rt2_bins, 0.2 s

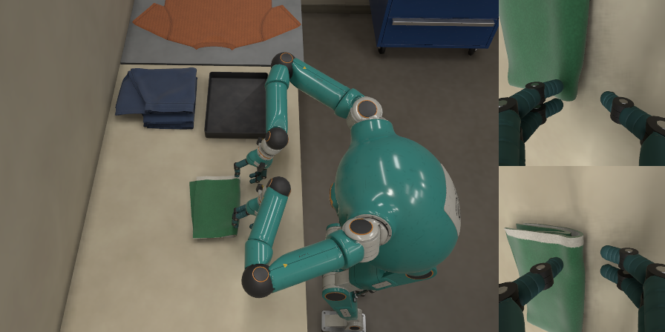R 475 -65 56, 43 6 -90, -88 -17 -44, 40, tips 0 -29 145, 12 28 147, -12 28 147. L 448 127 57, 43 7 -90, -89 -11 -44, 40, tips 0 29 145, 12 -28 147, -12 -28 146. Base. Camera 306 1023 1651, 8 -58 -81, -99 -14 0

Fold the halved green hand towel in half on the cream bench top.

0 132 127 145 121 143 141 175 128 128 128 128 128 128 128 128 128 131 132 144 126 144 128 174 128 128 128 128 128 128 128 128 128 128 128 128
